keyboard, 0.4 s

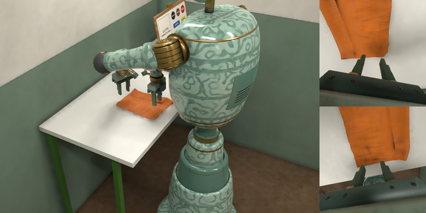R -17 997 1484, 0 100 0, 48 0 88, 44. L -196 996 1581, -2 100 7, -76 3 -65, 41. Base. Camera 1075, 0 57 82, 100 0 0

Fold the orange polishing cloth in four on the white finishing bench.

R> a14 f1 s21 L> a10 f1 s23 k2 q15 l1
